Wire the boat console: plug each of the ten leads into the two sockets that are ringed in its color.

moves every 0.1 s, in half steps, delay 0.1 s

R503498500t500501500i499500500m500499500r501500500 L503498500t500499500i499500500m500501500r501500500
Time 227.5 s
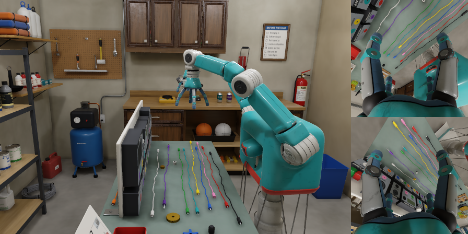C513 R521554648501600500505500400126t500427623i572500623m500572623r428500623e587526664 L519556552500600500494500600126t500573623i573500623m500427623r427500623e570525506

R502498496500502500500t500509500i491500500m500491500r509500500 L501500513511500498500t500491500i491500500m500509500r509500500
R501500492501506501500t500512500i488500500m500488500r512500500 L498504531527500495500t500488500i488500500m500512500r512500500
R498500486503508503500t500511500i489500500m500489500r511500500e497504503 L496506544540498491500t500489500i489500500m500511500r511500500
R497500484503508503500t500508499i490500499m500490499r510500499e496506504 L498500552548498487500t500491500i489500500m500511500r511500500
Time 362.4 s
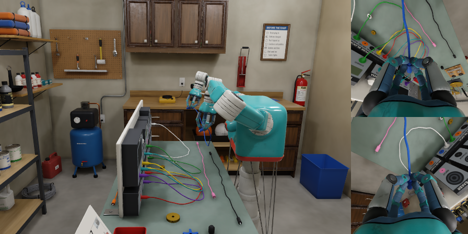C513 R526585677469592477405469503010t500492622i510500623m500515624r486500624e575557748 L535586557482598491598519505009t500508622i509500623m500485623r486500624e550544487

R450532555492470512500 L484492621503522503500
R449552548492470512500 L484492621503522503500
R449564545491472511500 L484492621503522503500
R449570539491472511500 L484492621503522503500t500489493i481500488m500521488r521500488
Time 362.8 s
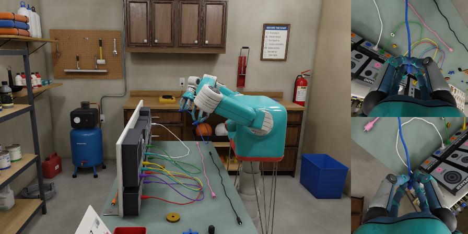C513 R515594689468587463409461485010t500492622i510500623m500515624r486500624e585563753 L530584583479598496597521490009t500508622i508500623m500485624r486500624e533542511

R451572535492470512500 L486492620501522504500t500489493
R451572535492470512500 L483494617501522504500t500487492i479500486m500524485r524500485
R451572538491472511500 L479504606503522503500t500486491i477500484m500526483r526500483
R451570535491472511500 L475518589503522503500t500485490i476500483m500527482r527500482
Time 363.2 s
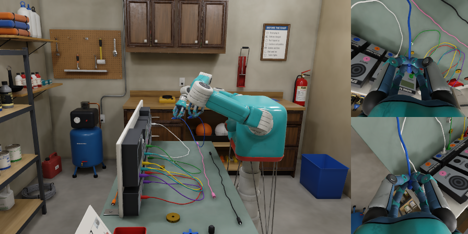C513 R503610697471582450418452469010t500492622i510500623m500515624r486500624e584573754 L526584610476597501594523474009t500508622i508500622m500485624r486500624e527541536

R451568530492474509500 L468544560504522504500e490528541
R452564521492476509500 L460570536504522504500t500488492i480500486m500524485r524500485e485544513
R454560509494482508500 L452590513503522503500t500489493i482500488m500521487r521500487e480558496
R453554499497488505500 L448602501503522503500t500490494i483500489m500520488r520500488
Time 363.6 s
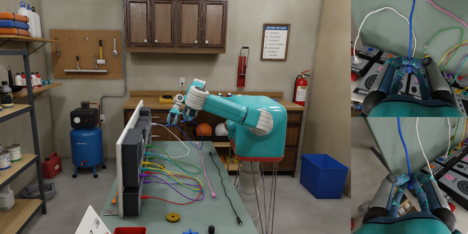C513 R492625702475576439429444459010t500492622i510500623m500515624r486500624e577587750 L517596622474596507587526459008t500507622i508500622m500485624r486500624e525547547

R454548487498492504500 L448606498503522503500
R457544479500494503500 L448604498503520503500
R465536472 L445598498503520503500
R474528467 L439588498503518503500t500489493i482500488m500521487r522500487
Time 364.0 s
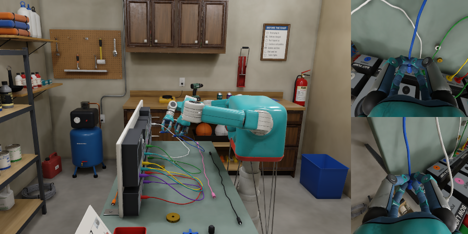C513 R482637699477574437433441455010t500492622i510500623m500515624r486500624e567595743 L505620622474596512579528446009t500508622i508500622m500485624r486500624e521563544

R484522461 L431570497500514503500t500490494i483500489m500520488r520500488
R491518454 L425552497500512503500e500532503
R496514456 L426538498501508501500t500488492i481500487m500522486r523500486e501524507
R498514456 L434534497501504501500t500490494i483500489m500520488r520500488e500526516
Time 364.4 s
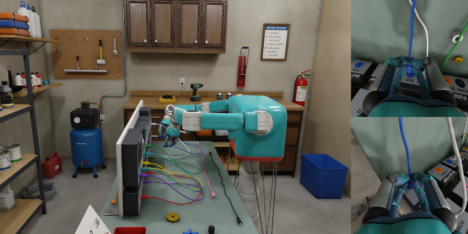C513 R478642690477574437433441455010t500492622i510500623m500515624r486500624e562599738 L489635621474595515572529437009t500508622i508500622m500485624r486500624e520574543

R498514462 L451534498501502501500
R500510470 L469534501501502501500
R501506480e496500496 L482524500
R502502490 L492512499
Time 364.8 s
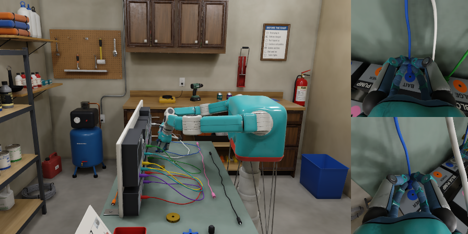C513 R478645683477574437433441455010t500492622i510500623m500515624r486500624e560602735 L479643621474595517571530436009t500508622i508500622m500485624r486500624e520579546

R502498496 L499504499
R501498499499498501500 L501500499
hold
R503496500500500500500
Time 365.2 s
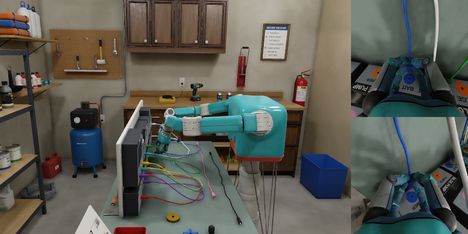C513 R478646682477574437433441455010t500492622i510500623m500515624r486500624e559601735 L478645621474595517571530436009t500508622i508500622m500485624r486500624e521581547

hold
hold
hold
R497496500 L499496501500502500500
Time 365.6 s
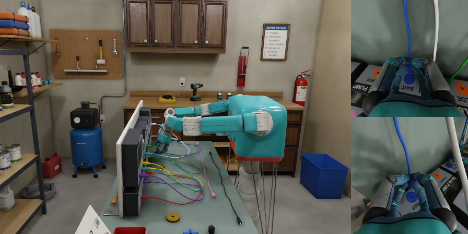C513 R478646682477574437433441455010t500492622i510500623m500515624r486500624e559601735 L478645621474595517571530436009t500508622i508500622m500485624r486500624e521581547

R493494498 L493494501
R487490498 L489494499499502499500
R483488499500500497500 L485492498497504500500
R482488497 L482492497
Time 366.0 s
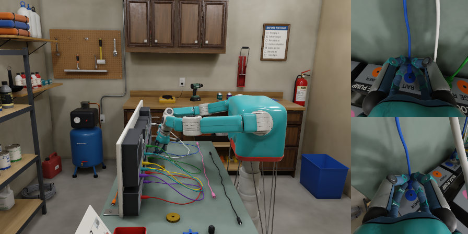C513 R475645682477574437433441455010t500492622i510500623m500515624r486500624e558601734 L476644621475595516570529435009t500508622i508500622m500485624r486500624e521581548

R480488496 L483494499500502500500
R483492499 L486496499
R486494499 L487496501
R486496499 L487496501
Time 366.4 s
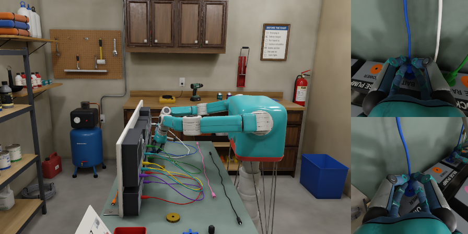C513 R471643681478574437432442455010t500492622i510500623m500515624r486500624e554600730 L472644621475596516569529434009t500508622i508500622m500485624r486500624e521581550

R486496499 L486496499
R483496499 L482496497499500501500t500488492i481500487m500522486r523500486
R479496500500500500500t500513492i479500486m500477486r523500486 L476498497t500487491i478500485m500524485r525500484
R475496498t500515491i476500484m500475484r525500484 L475498498t500485490i476500483m500527483r527500482
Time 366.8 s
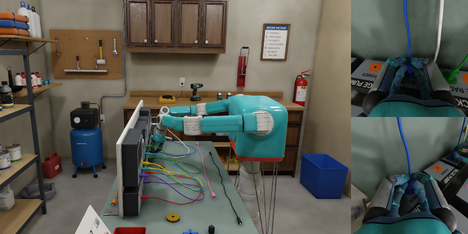C513 R469643681479575437432442455010t500492622i510500623m500515624r486500624e551600727 L470643621476596516569528433008t500508622i508500622m500486623r486500624e521582552

R473496497t500516489i474500481m500473482r527500481 L472498498
R475496498 L475498498
R476496497 L472498498
R475496498
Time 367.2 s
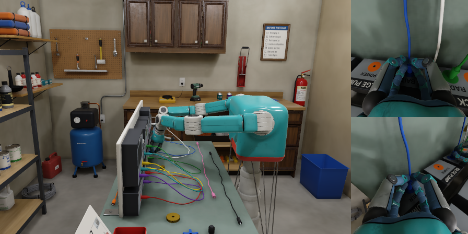C513 R467643681480575437432443454009t500493622i510500623m500515624r486500624e548599724 L469643620477596515569527433008t500507622i508500622m500486623r486500624e522582554

hold
hold
R486496499 L483498499
R494496500 L494498500
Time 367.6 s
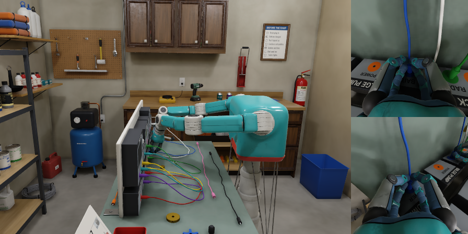C513 R467643681480575437432443454009t500492622i510500623m500515624r486500624e548599723 L469643620477596515569527433008t500507622i508500622m500486623r486500624e522582554

R500498500 L503498500
R506498500 L506498500
L506498500
Rt500513492i478500485m500476485r524500485
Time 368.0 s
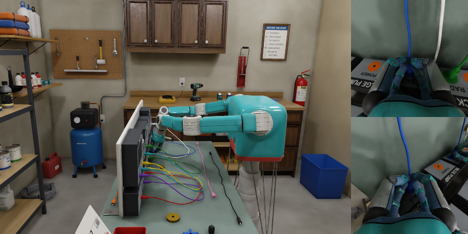C513 R467643681479575437432442455009t500493622i509500623m500515624r486500624e550599726 L469643620475596516569529434008t500507622i508500622m500486624r486500624e521582552

Rt500510494i482500489m500480488r521500488
hold
hold
hold
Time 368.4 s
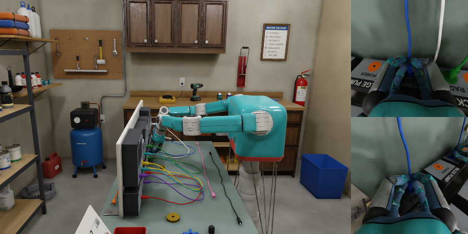C513 R467643681479574437432442455009t500493622i510500623m500515624r486500624e550600726 L469643620475596516569529434008t500507622i508500622m500486624r486500624e521582552

Rt500508495i484500490m500482490r518500490 L504496502t500488492i480500486m500524485r524500485
R501496501t500499498i495500495m500492494r508500494 L501496501t500498497i493500494m500512492r512500492
Rt500489500i508500499m500503498r496500498 Lt500511501i509500500m500498498r498500498
Rt500486501i512500500m500507499r491500499 Lt500515502i514500501m500492500r492500500
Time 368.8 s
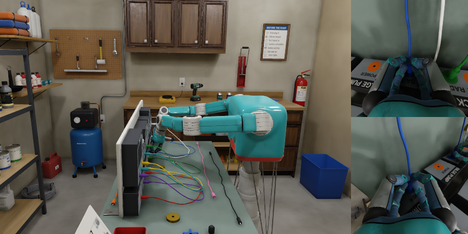C513 R467643681479575437432442455011t500491621i511500623m500515623r486500623e550600726 L469643620475596516569529434009t500508621i508500622m500485623r486500623e521582552

Rt500485502i513500501m500508500r491500500 Lt500516502i515500501m500491500r491500500
Rt500492501i509500501m500507501r492500501 Lt500509501m500492501r491500501
R501494501t500498501i504500501m500503501r497500501 L503494497t500502500i505500500m500497500r496500500
R503492503 L506488498i501500500r499500500
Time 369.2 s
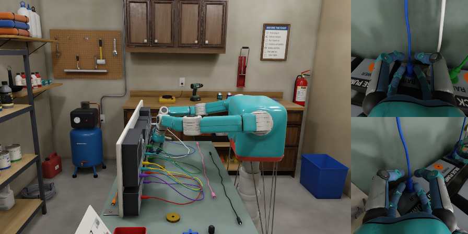C513 R467643681479575437432442455033t500477623i522500623m500523623r477500623e550599726 L469643621475596516569529433033t500524623i523500623m500477623r477500623e521582552

R505488506m500499500 L513480497m500501500r501500500
R509484510i499500500 L524474497500498500500e497478481
R516476512501502499500 L544470496500496500500
R525472513501504499500e522482531 L566470493499492499500
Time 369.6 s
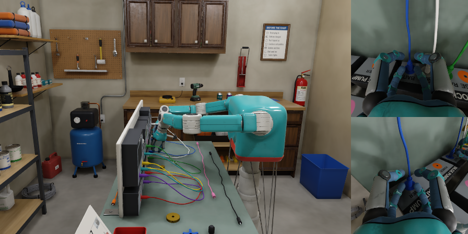C513 R468641683479575437432442455031t500478623i523500623m500523623r477500623e551599728 L473639620475596515570529434031t500522623i523500623m500478623r477500623e521579549

R541464510501506499500 L582474481499486499500
R553460506503510497500 L589480464499482499500
R564456502506514495500 L580486437500478497500
R568456496506516495500 L569492412499472496500
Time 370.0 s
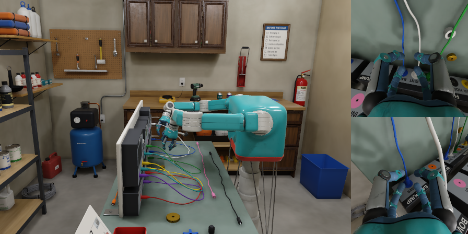C513 R478634685476577440428445458031t500478623i522500623m500522623r477500623e558595737 L491635614474596512577528442031t500522623i523500623m500478623r477500623e520574540

R570462483507520493500 L560496399499470496500e512482411
R571470474508524491500 L555496393499470496500
R572478463509528489500 L553496388498470494500
R569484455511530488500 L552498387496470496500
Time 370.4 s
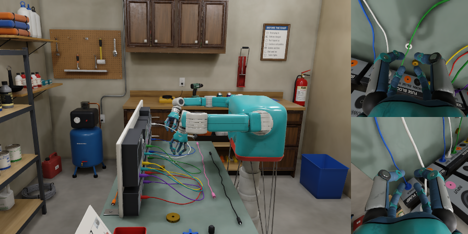C513 R493627682472581449419452468031t500478623i522500623m500522623r477500623e569587746 L503634592475597506589525461031t500522623i523500623m500478623r477500623e523570520

R568486450511532488500 L552498387497468497500
R568488447511532488500 L550496391499468496500
R568488447512534487500 L548496391498470494500
R568488447512534487500 L541496389496470496500e566478415
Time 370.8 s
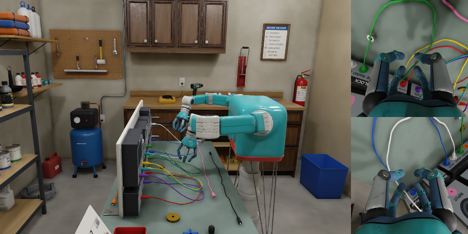C513 R509625671469588464409462484031t500478623i522500623m500522623r477500623e570581747 L515634567477597499596522483031t500522623i523500623m500478623r477500623e532568499

R568488447511534488500e456488472 L532496389497468497500
R567488449511534488500 L524496388497468497500
R565490447511534488500 L518496385497470497500
R564496446512534487500 L517498381499470496500
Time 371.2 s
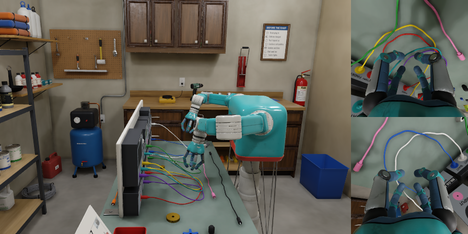C513 R524623660471594480404471505031t500478623i522500623m500522623r477500623e560579741 L522633541481598492598520506031t500522623i523500623m500478623r477500623e549563481

R561498446512534487500 L522496377499470496500
R561502446511534485500 L530496371497470497500
R560504447512532487500 L546496371497468497500
R557504450512532487500e443482409 L558496376497468497500
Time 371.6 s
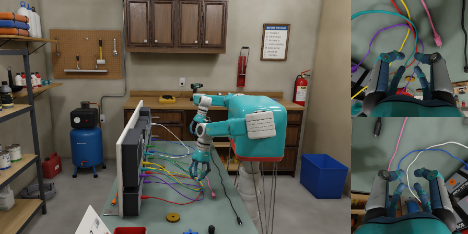C513 R537623649478597496406480527031t500478623i522500623m500522623r477500623e545580725 L528633514486598487594517529031t500522623i523500623m500478623r477500623e575557468

R548508455511532488500e455470417 L572496385497470497500
R541514461510532491500e466470426 L581496393497470497500
R529522469509528492500e477480438 L582496403497470497500
R520530474508526491500e485502449 L581500407499468496500
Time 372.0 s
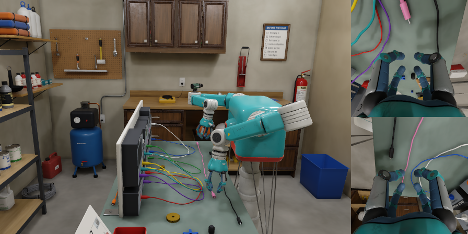C513 R548626640486599510413483546031t500478623i522500623m500522623r477500623e535575706 L545633489492598483585516550031t500522623i523500623m500478623r477500623e603549467

R514536477506524492500e488520457 L572506415499470496500e574480523
R514540480507522493500 L560512423497474497500e554492519
R517538483506520495500 L544518432497478497500
R524530484506516495500 L529520445497482497500
